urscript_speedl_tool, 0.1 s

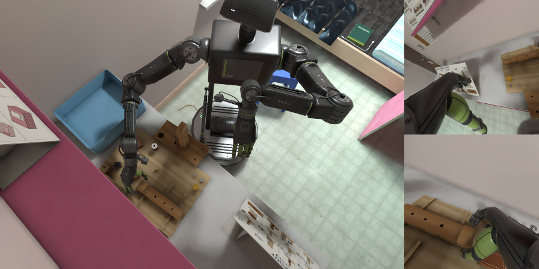R -283 1203 207, 35 91 -24, -57 0 -82, 63, tips 15 8 125, 23 86 125, 6 87 125, -10 40 66, -22 39 60. L 138 910 323, 0 100 0, 11 0 99, 96, tips 15 12 123, 21 -106 124, 4 -106 125, -13 -107 122, -28 -104 102. Base. Camera 1261, 1 93 36, 100 -1 0

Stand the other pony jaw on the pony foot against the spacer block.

speedl(in_tool([-0.031, 0.005, 0.056, 0.00, 0.00, 0.00]), a=5) # right
rq_move(87) # right
set_thumb([0.000, 0.000, 0.000]) # right
set_index([0.000, 0.000, 0.000]) # right
set_middle([0.000, 0.000, 0.000]) # right
set_ring([0.000, 0.000, 0.000]) # right
set_little([0.000, 0.000, 0.000]) # right
speedl(in_tool([0.000, 0.000, 0.000, 0.00, 0.00, 0.00]), a=5) # left
rq_move(0) # left
set_thumb([0.000, 0.000, 0.000]) # left
set_index([0.000, 0.000, 0.000]) # left
set_middle([0.000, 0.000, 0.000]) # left
set_ring([0.000, 0.000, 0.000]) # left
set_little([0.000, 0.000, 0.000]) # left
set_base([0.000, 0.000, 0.00])
